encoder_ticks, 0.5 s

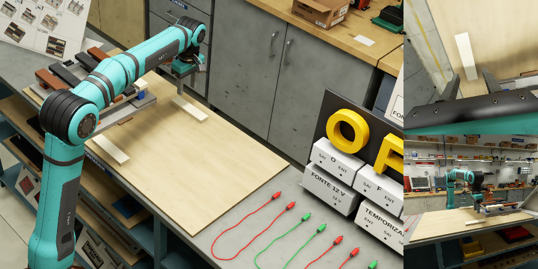R joints -17 12 84 1 84 -77, 746 216 972, 0 1 -100, -100 -8 0, 52. Camera -250 -962 2119, 51 55 -66, 77 -64 5
1850,2181,3009,2054,3000,1169,52

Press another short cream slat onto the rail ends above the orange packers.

1861,2186,3049,2050,2954,1158,52
